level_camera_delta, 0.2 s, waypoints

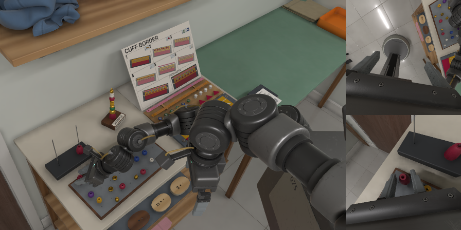R -221 1022 609, -70 71 5, 8 0 100, 34. L 121 614 360, 0 100 0, -9 0 100, 110. Base. Camera 1060, 9 73 68, 99 -12 0

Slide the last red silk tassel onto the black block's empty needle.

R500499502500500501483 L501500499 B500500500
